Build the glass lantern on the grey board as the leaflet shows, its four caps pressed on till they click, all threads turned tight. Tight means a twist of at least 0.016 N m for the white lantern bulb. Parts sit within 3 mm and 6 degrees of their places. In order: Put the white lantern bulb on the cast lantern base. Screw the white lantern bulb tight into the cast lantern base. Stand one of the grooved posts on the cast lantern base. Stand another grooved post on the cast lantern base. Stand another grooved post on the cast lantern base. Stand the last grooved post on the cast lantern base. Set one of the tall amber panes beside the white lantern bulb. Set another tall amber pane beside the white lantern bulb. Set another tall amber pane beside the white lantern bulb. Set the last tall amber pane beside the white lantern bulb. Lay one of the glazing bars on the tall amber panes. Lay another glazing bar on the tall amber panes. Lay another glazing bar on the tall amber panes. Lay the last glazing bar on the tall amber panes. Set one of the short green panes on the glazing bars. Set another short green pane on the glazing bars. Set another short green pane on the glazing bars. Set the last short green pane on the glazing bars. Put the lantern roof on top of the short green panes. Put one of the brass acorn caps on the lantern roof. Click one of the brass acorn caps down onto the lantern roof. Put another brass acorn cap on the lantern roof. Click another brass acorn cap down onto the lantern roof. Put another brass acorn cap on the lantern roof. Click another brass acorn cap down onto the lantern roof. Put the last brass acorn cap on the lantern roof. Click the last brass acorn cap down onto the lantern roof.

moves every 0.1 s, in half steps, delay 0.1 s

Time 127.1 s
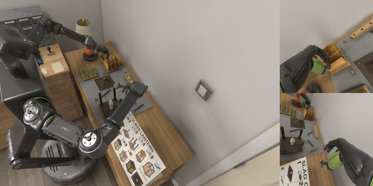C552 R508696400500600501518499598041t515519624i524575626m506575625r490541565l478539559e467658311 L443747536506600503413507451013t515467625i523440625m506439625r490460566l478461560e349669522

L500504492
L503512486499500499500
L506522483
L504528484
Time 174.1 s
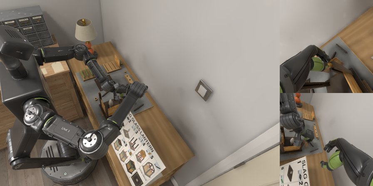C552 R508696399500600501518499598041t515519624i524575626m506575625r490541566l478539559e467658311 L490755437506600502413506451000t515458624i524445626m506446625r491459558l479461554e414687479

Lt500501500i500499500m500499500l500499500
Lt500503500i500497500m500497500l500499500
Lt500505500i500495500m500495500
Lt500507500i500494500m500493500r500500503l500500502
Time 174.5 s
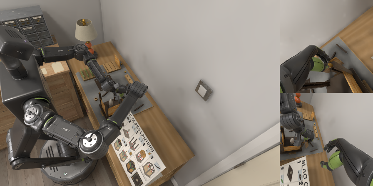C552 R508696399500600501518499598041t515519624i524575626m506575625r490541566l478539559e467658311 L490755437506600502413506451001t515460625i524444626m506445626r491459558l479461554e414687479

L497498500i500497500m500497500r500500504l500500503
Lr500501503l500500503
Lt500501500r499500502l500499503
Lr499500502l501500502
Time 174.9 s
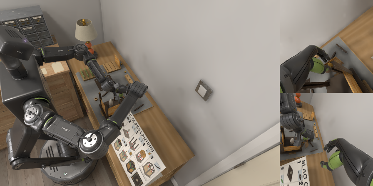C552 R508696399500600501518499598041t515519624i524575626m506575625r490541566l478539559e467658311 L490755437506600502413506451013t515467625i523439626m506439625r491459561l478461557e414687479

Lr500500502
L494502500500498500500r500500502l500500501
L492506500501498499500r500500502l500500501
L492508500501498499500r500500502
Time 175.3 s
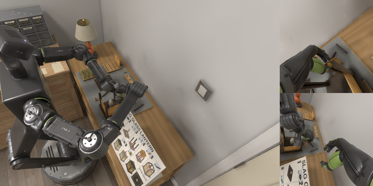C552 R508696399500600501518499598041t515519624i524575626m506575625r490541566l478539559e467658311 L489755437506600502413506450013t515467625i523439626m506440625r490459563l479461559e414687478

L493506499501496499500r500500502
L494504500
hold
hold
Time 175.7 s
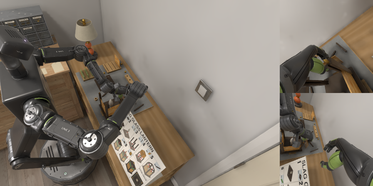C552 R508696399500600501518499598041t515519624i524575626m506575625r490541566l478539559e467658311 L489757437506600504414507449013t515467625i523439626m506440625r490459565l479461560e414688478

hold
Lt500494500i500507500m500505500
hold
Lt500494500i500508499m500505500
Lt500495500i500506499m500505500
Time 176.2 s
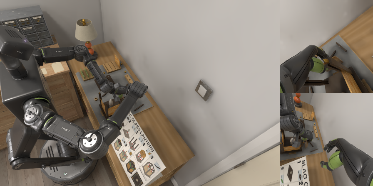C552 R508696399500600501518499598041t515519624i524575626m506575625r490541566l478539559e467658311 L488757437506600504414507449005t515463625i524444626m506443626r490459566l479461560e414688478

Lt500499500i500502500m500505500
Lt500493497i499504498m500502498
Lt501485494i498507497m500504497r500500497l501500498
L497498500t502479492i498510496m500506496
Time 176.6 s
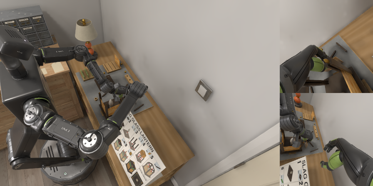C552 R508696399500600501518499598041t515519624i524575626m506575625r490541566l478539559e467658311 L488757437506600504414507449000t515462625i524447626m506447626r490459566l479461560e414688478

Lt502482493m500508496r500500497l501500497
Lt502482493r500500497l501500497
Lm499509495
Ll501501498
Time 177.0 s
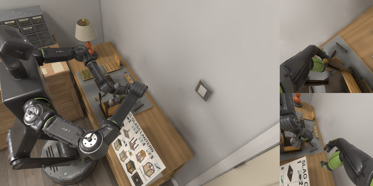C552 R508696399500600501518499598041t515519624i524575626m506575625r490541566l478539559e467658311 L488757437506600504414507449000t515460624i525448626m507446625r490459562l479461556e414688478

hold
hold
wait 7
L497492500
L497488500
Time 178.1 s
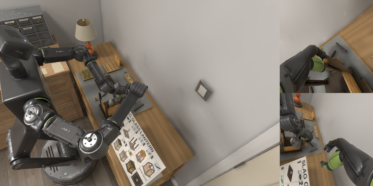C552 R508696399500600501518499598041t515519624i524575626m506575625r490541566l478539559e467658311 L488757437506600504414507449000t515460624i525448626m507446625r490460561l480462555e414688478

L499484501
L499478501
L497458500
L496438501e501464507
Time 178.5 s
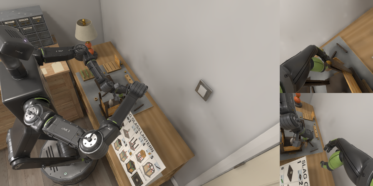C552 R508696399500600501518499598041t515519624i524575626m506575625r490541566l478539559e467658311 L489755437506600503414507449000t515460624i525448626m507446625r490460561l480462555e414687478

L496416501e503452506
L494398500499500501500e500442508
L490392496
L487392493497498503500
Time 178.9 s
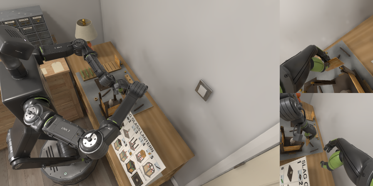C552 R508696399500600501518499598041t515519624i524575626m506575625r490541566l478539559e467658311 L488737437506600503414507449000t515460624i525448626m507446625r490460561l480462555e414677481

L482390490497498503500
L473398487496498504500e493444501
L463414480493498504500
L458438474493498504500
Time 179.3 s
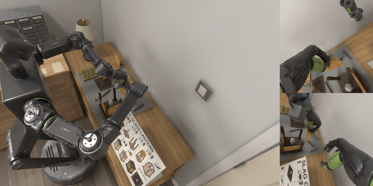C552 R508696399500600501518499598041t515519624i524575626m506575625r490541566l478539559e467658311 L485716435505600501415505448000t515460624i525448626m507446625r490460561l480462555e412664482

L468476479496498504500
L480508489497500503500
L490512496
hold
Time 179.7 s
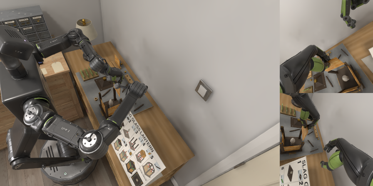C552 R508696399500600501518499598041t515519624i524575626m506575625r490541566l478539559e467658311 L478708430502600497415500447000t515460624i525448626m507446625r490460561l480462555e411661482

hold
L497498500
hold
hold
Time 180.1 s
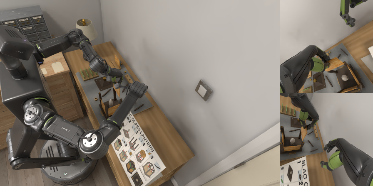C552 R508696399500600501518499598041t515519624i524575626m506575625r490541566l478539559e467658311 L478708430501600497415500447000t515460624i525448626m507446625r490460561l480462555e412662482

hold
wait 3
L496498501503498497500
L493498501506496494500
L493498499509496492500
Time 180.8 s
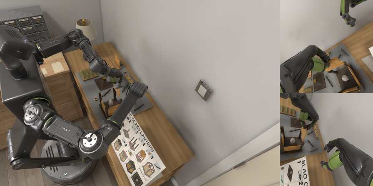C552 R508696399500600501518499598041t515519624i524575626m506575625r490541566l478539559e467658311 L478709430503600499416502446000t515460624i525448626m507446625r490460561l480462555e412662482

L494498500509496492500
hold
hold
hold
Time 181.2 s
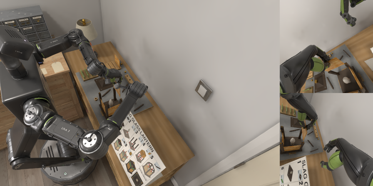C552 R508696399500600501518499598041t515519624i524575626m506575625r490541566l478539559e467658311 L477709430507600503417508445000t515460624i525448626m507446625r490460561l480462555e412661481

hold
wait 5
L497504500501500499500
L499512499
L497514497501498499500
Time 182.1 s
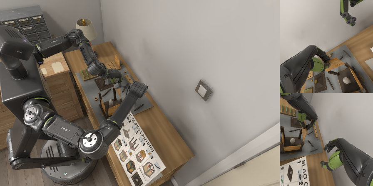C552 R508696399500600501518499598041t515519624i524575626m506575625r490541566l478539559e467658311 L477709430507600504417508444000t515460624i525448626m507446625r490460561l480462555e412661481

L497514500
L499512501
L499508504
L499506504
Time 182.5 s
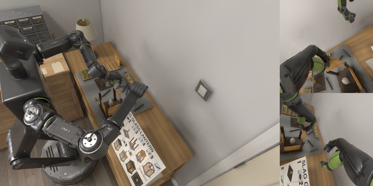C552 R508696399500600501518499598041t515519624i524575626m506575625r490541566l478539559e467658311 L478713430508600504418509444000t515460624i525448626m507446625r490460561l480462555e413663480

L499504504
L499502501
L499502499
L496500496
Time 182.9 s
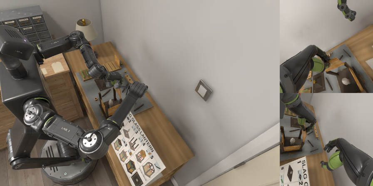C552 R508696399500600501518499598041t515519624i524575626m506575625r490541566l478539559e467658311 L478714430508600504418509444000t515460624i525448626m507446625r490460561l480462555e413664481

L494500497e501494496
L492500500
L492502503
L496502504501500501500
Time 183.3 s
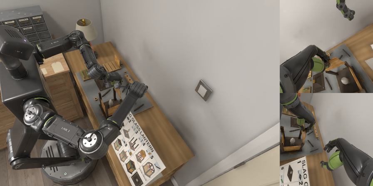C552 R508696399500600501518499598041t515519624i524575626m506575625r490541566l478539559e467658311 L477715430508600504418509444000t515460624i525448626m507446625r490460561l480462555e413663480

L501502501
hold
hold
hold
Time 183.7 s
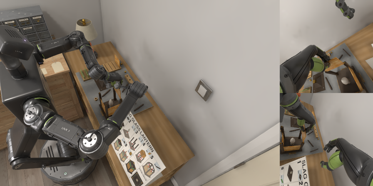C552 R508696399500600501518499598041t515519624i524575626m506575625r490541566l478539559e467658311 L478716430507600505418509444000t515460624i525448626m507446625r490460561l480462555e413664480

L499502504
L501508504t501489496i498506498m499505497
L500512503
L497512500
L493514499
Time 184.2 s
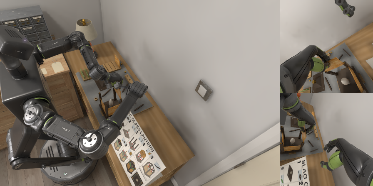C552 R508696399500600501518499598041t515519624i524575626m506575625r490541566l478539559e467658311 L478718431507600505418508444000t515460624i525448626m507446625r490460561l480462555e413665480

L492516497
L492518497
L493520499
L496526501
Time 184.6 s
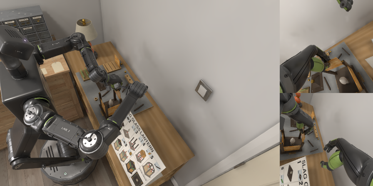C552 R508696399500600501518499598041t515519624i524575626m506575625r490541566l478539559e467658311 L477722430507600505418509444000t515460624i525448626m507446625r490460561l480462555e414667480

L500530503500502500500
L501540504
L501550504e501522499
L499556501
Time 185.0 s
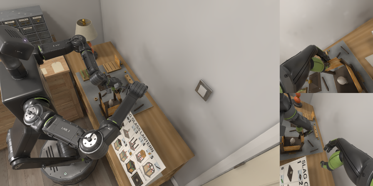C552 R508696399500600501518499598041t515519624i524575626m506575625r490541566l478539559e467658311 L478729430507600505417508444000t515460624i525448626m507446625r490460561l480462555e414672480

L497560500
L496558501
L496550501
L496538501
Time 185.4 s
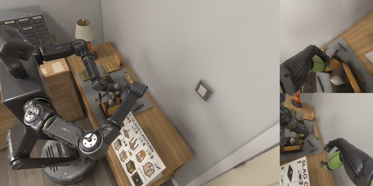C552 R508696399500600501518499598041t515519624i524575626m506575625r490541566l478539559e467658311 L478743430507600505417508444000t515460624i525448626m507446625r490460561l480462555e414679479

L497526500
L497514500
L497506500
L497502500
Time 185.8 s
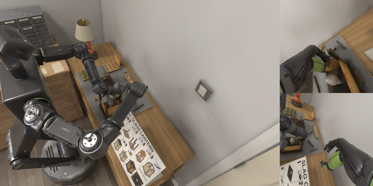C552 R508696399500600501518499598041t515519624i524575626m506575625r490541566l478539559e467658311 L478750430507600505417508444000t515460624i525448626m507446625r490460561l480462555e414683478

L497500500
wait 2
Lt501491497i499505498m500504498l499500500
Lt500497499i500502499m500501499l499500500
Lt500501500i500499500m500499500l501500500
Lt500503500i500497500m500497500l501500500
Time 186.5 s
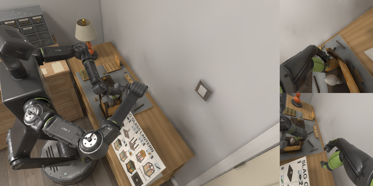C552 R508696399500600501518499598041t515519624i524575626m506575625r490541566l478539559e467658311 L478750430507600505417508444000t515460624i525447626m507445625r490460561l479462555e414684478

Lt500505500i500495500m500495500
Lt500506500i500491500m500494500r500500502l500500502
Lt500504500i499494500m499497500r500501503l500500503
hold
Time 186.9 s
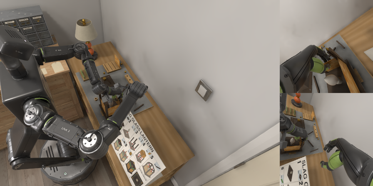C552 R508696399500600501518499598041t515519624i524575626m506575625r490541566l478539559e467658311 L478750430507600505417508444009t515465624i525442626m507440625r490459561l479462555e414684478

Lr500500502l500499503
Lr500500502
hold
Lr500500502
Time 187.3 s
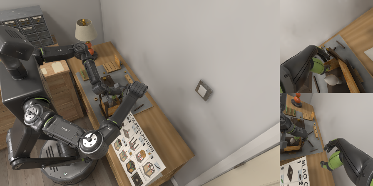C552 R508696399500600501518499598041t515519624i524575626m506575625r490541566l478539559e467658311 L478750430507600505417508444013t515467624i524439626m506439625r490460565l479461559e414684478

hold
L497494500
L496480501e500484503
L496462501e501474501
L497446500e499468507
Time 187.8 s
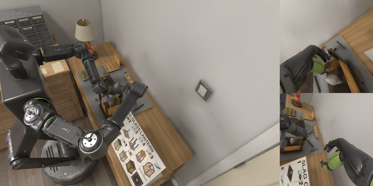C552 R508696399500600501518499598041t515519624i524575626m506575625r490541566l478539559e467658311 L478748430507600505417508444013t515467624i524439626m506439625r490460566l479461559e414682478

L501438504e499466507
L517452523e496478510
L532472547e491486517
L534486579499502499500e479490538
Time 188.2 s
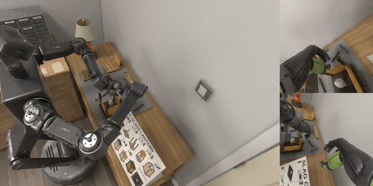C552 R508696399500600501518499598041t515519624i524575626m506575625r490541566l478539559e467658311 L481737433507600505417509444013t515467624i524439626m506439625r490460566l479461559e414676480

L525490605e464494558
L514492616500502500500e459498561
L505494616500502500500e456498558
L499496616500502500500e450496555
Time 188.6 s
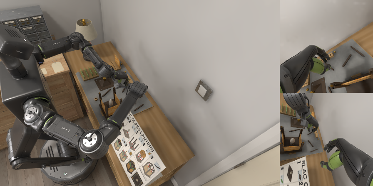C552 R508696400500600501518499598041t515519624i524575626m506575625r490541566l478539559e467658311 L486735456507600504416508446013t515467624i524439626m506439625r490460566l479461559e407674491

L497498616500504500500e450498552
L492500617e449500548
L490500617499502499500e452500542
L488504616
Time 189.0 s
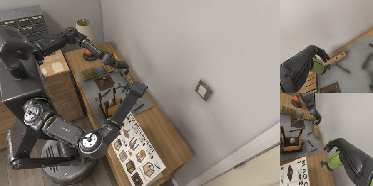C552 R508696399500600501518499598041t515519624i524575626m506575625r490541566l478539559e466658311 L486736482507600504415508448013t515467624i524439626m506439625r490460566l479461559e396673503

L485504616500502500500
L482506616
L480506616500502500500
L475508614e466504520
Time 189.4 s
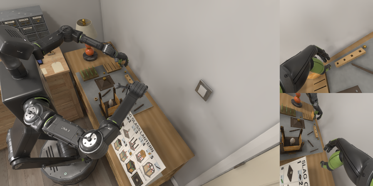C552 R508696399500600501518499598041t515519624i524575626m506575625r490541566l478539559e467658311 L483737508507600503414508449013t515467624i524439626m506439625r490460566l479461559e385675511

L473510612499502499500e473504515
L468512610500502500500
L464518609500502500500
L454526599500502500500
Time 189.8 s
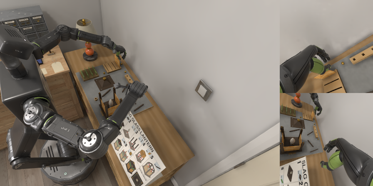C552 R508696399500600501518499598041t515519624i524575626m506575625r490541566l478539559e466658311 L478740533507600503414507450013t515467624i524439626m506439625r490460566l479461559e378677515

L449528585500502500500
L454526554500502500500
L466518522
L480510506
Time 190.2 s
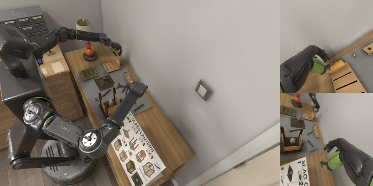C552 R508696400500600501518499598041t515519624i524575626m506575625r490541566l478539559e466658311 L469746548507600502413507451013t515467624i524439626m506439625r490460566l479461559e372682517

hold
hold
hold
hold
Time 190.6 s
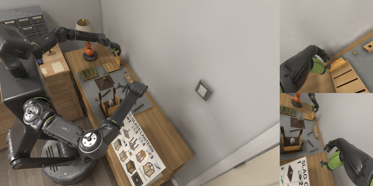C552 R508696399500600501518499598041t515519624i524575626m506575625r490541566l478539559e466658311 L467747549507600502413507451013t515467624i524439626m506439625r490460566l479461559e370682518

hold
L497496497
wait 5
L500498497
hold
hold
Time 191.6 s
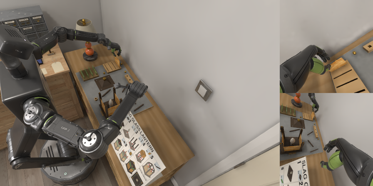C552 R508696399500600501518499598041t515519624i524575626m506575625r490541566l478539559e467658311 L467747549507600502413507451013t515467624i524439626m506439625r490460566l479461559e370682518

hold
L501512490
L509526483
L507532484e521512493
